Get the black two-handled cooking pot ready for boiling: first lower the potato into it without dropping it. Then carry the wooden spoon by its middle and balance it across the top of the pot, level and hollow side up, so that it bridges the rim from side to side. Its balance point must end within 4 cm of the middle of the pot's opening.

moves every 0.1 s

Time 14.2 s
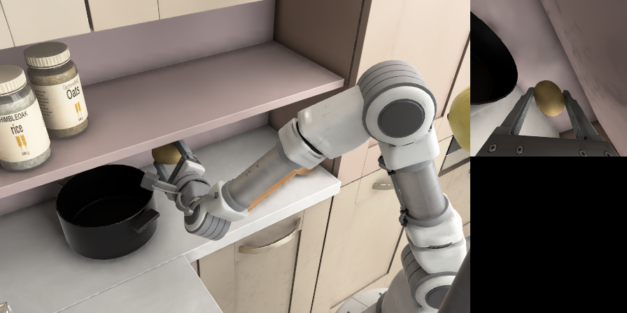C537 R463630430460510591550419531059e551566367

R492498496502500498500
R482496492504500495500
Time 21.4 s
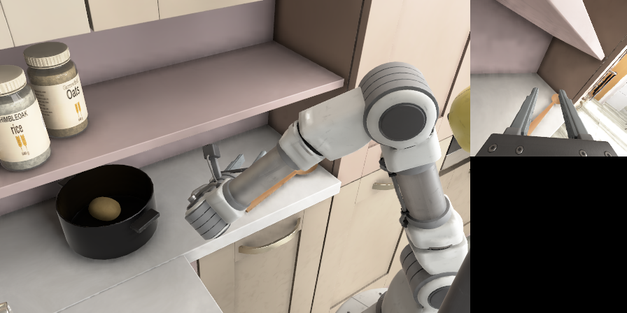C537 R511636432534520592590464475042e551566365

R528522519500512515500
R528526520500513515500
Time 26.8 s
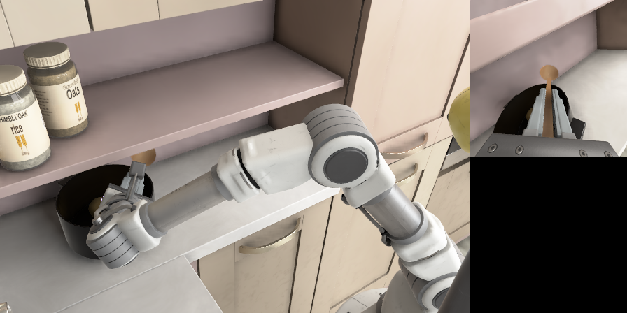C537 R450635412490532594590544495012e533578358

R491502499505488489500
R490502499505486488500
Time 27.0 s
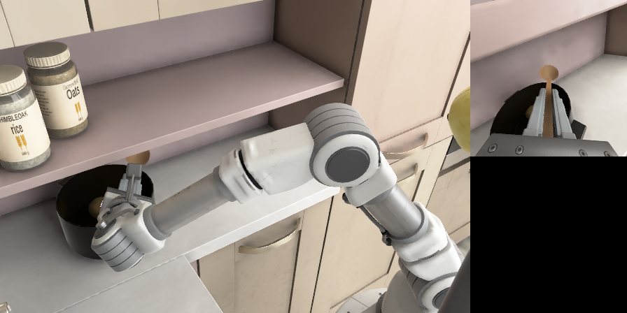C537 R448636412483529594593535506012e533577358

R490503499506485487500
R490503500506486487500
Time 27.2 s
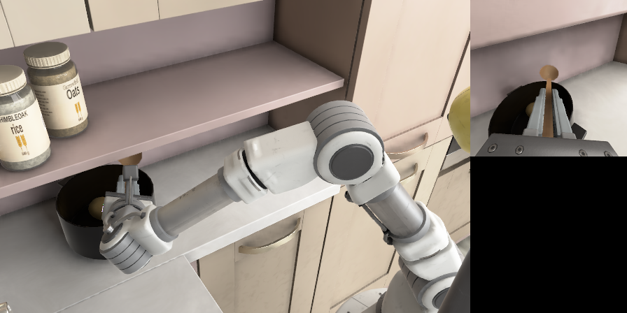C537 R446636412478528593595528514012e534576358

R489504499506486487500
R489504499505485487500
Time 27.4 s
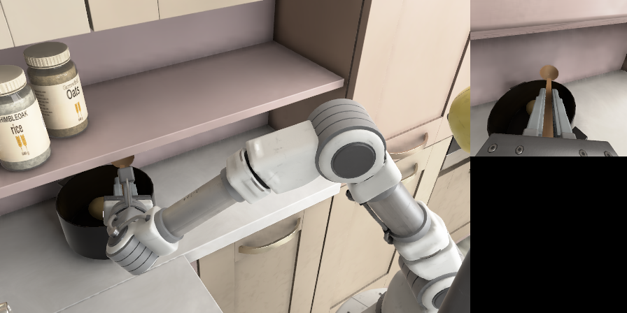C537 R443637411469526592595516527012e535576358

R490504499505485487500
R490504499506486487500
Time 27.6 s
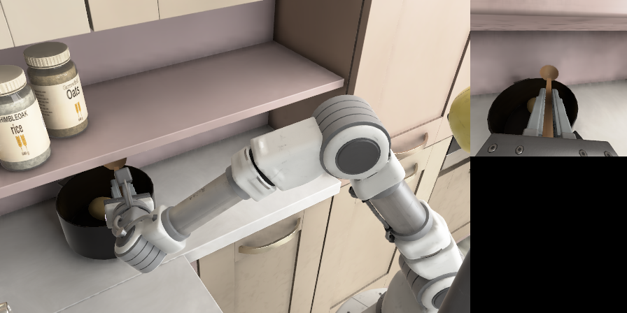C537 R441638411462526589593507537012e536575359

R489505499506486486500
R489505499506486487500
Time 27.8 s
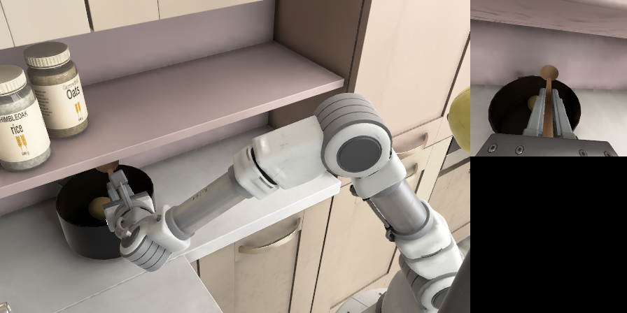C537 R439639411457526586589496546012e537574360

R490504499505485487500
R490505499505485487500
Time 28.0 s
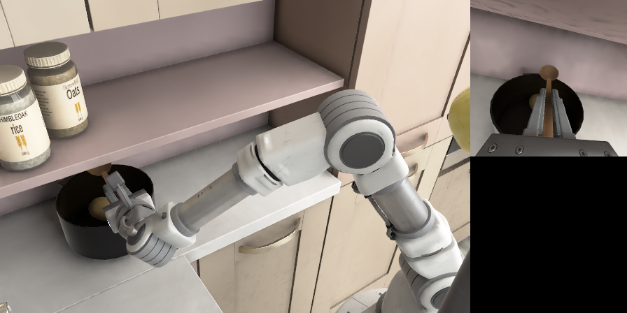C537 R437640411452527583584489552012e538574360

R489504500505485487500
R489505501506486487500
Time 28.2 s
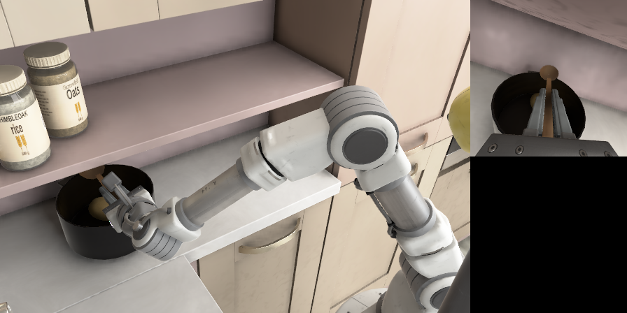C537 R435641411445529578575477562012e539573362

R489504501505487488500
R491504502504489490500
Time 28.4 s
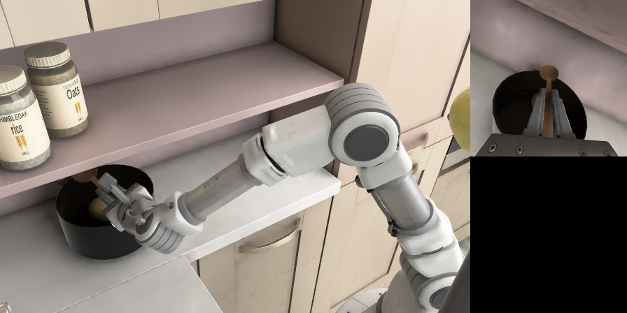C537 R433642411441531575569471566012e540572363

R493503504503492492500
R494502503502494494500
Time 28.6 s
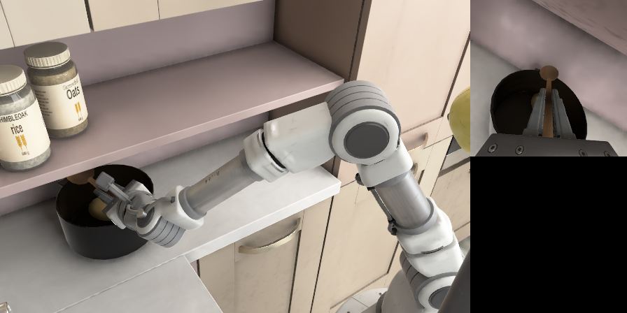C537 R432642412439534572562465570012e540572364

hold
hold
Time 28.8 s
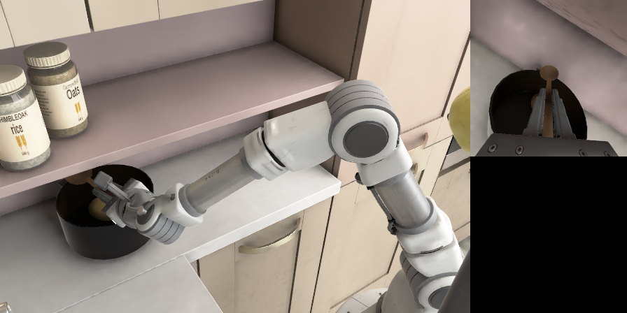C537 R431642412438534571560463571012e541572364

hold
R500501500500500500524
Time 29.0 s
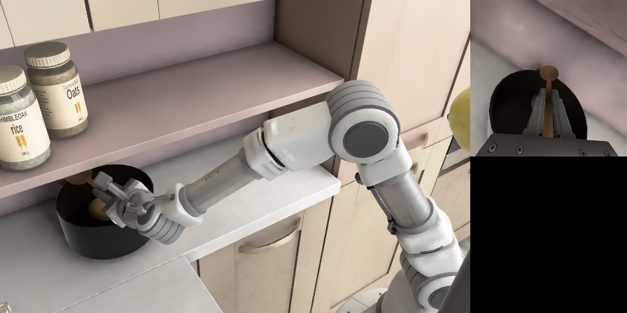C537 R431642412438534571560463571015e540572364

hold
hold
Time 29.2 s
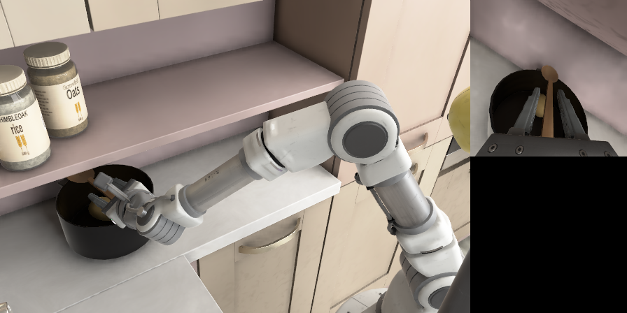C537 R431643412438534571560463571036e540572364

hold
R501499499
R506498495
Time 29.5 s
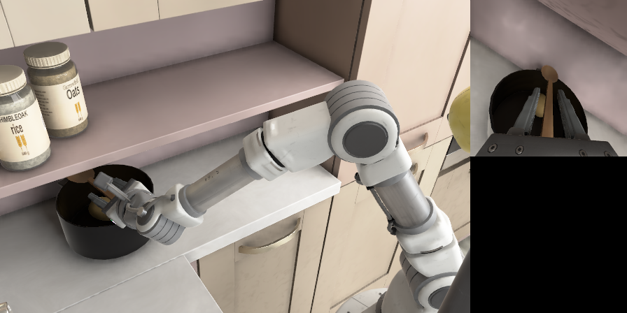C537 R431643412438534571560463571036e540572364

R513495489
R519487484
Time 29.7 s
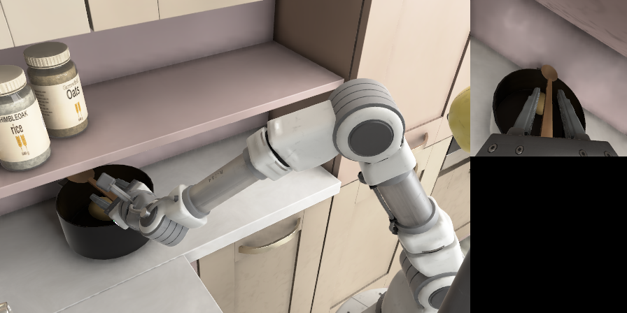C537 R433642410438534571560463571036e542571363

R523478480
R528474477
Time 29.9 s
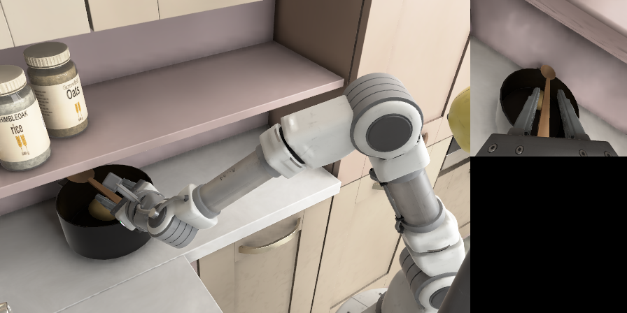C537 R438638406438534570560464571036e548568362

R531473475
R531475474
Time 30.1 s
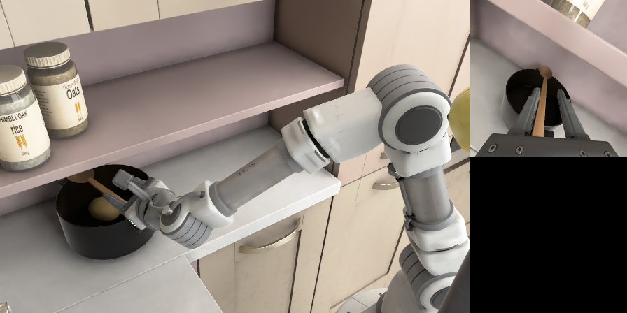C537 R442634403438534570560464571036e555565361

R530477476500500499540
R525481480500500500540
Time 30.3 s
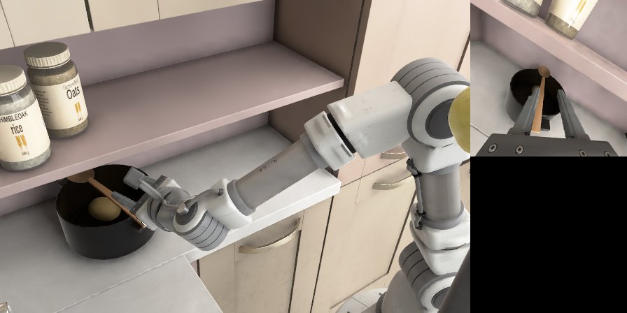C537 R448629397438534570560464571036e562562361

R519486485500500500540
R510493493500501500527
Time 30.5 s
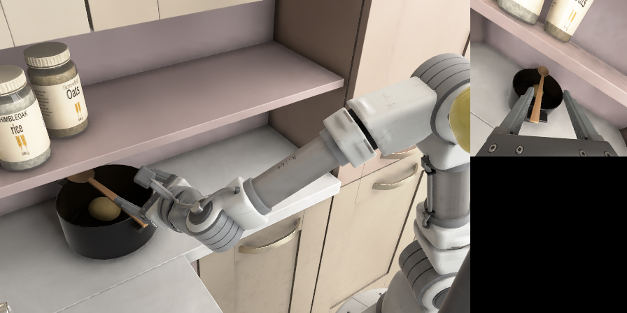C537 R454625393437534570560463571067e567561360

hold
hold
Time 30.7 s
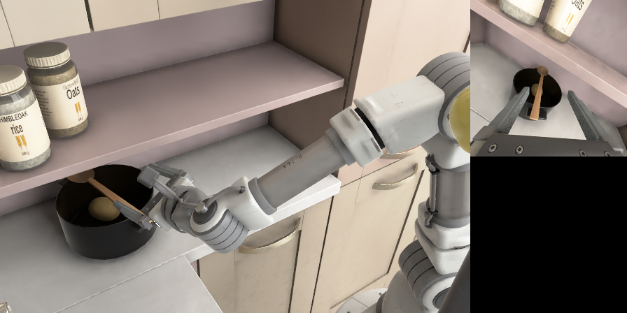C537 R455624392438534571560464571080e568561360

hold
R500500500
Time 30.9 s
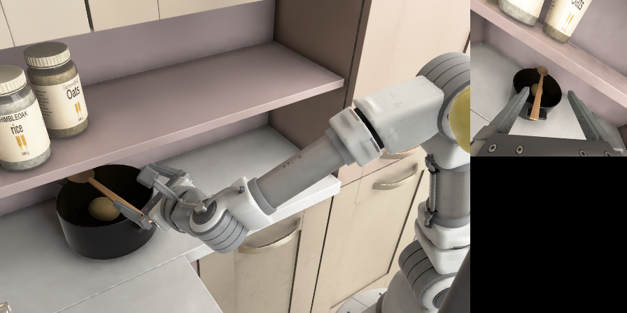C537 R455624392438534571561464571080e568561360

hold
hold
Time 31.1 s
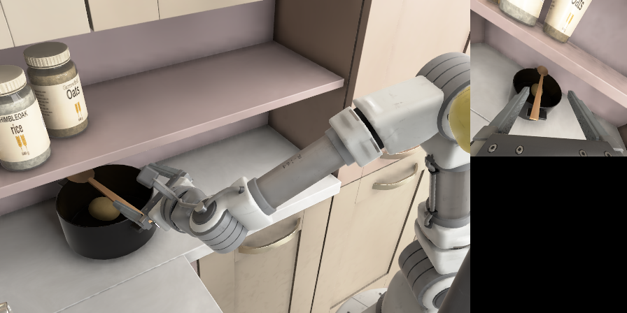C537 R455624392438534571561464571080e568561360

hold
hold
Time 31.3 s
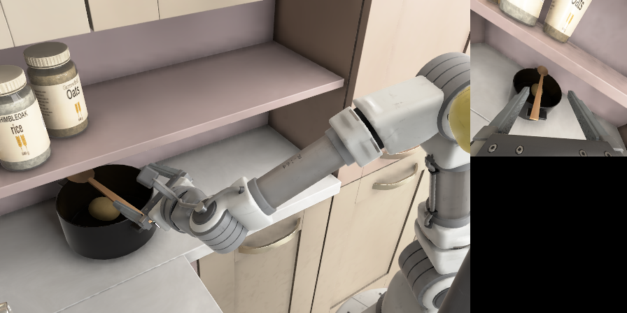C537 R455624392438534571561464571080e568561360

hold
hold
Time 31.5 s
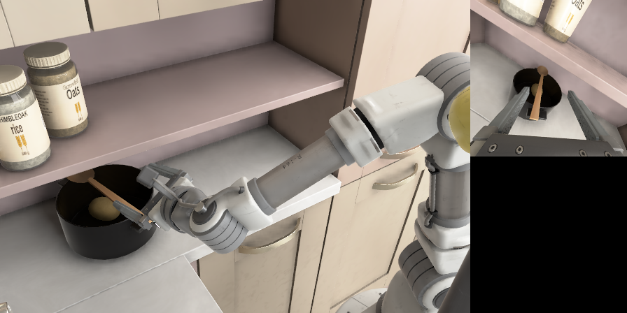C537 R455624392438534571561464571080e568561360

done
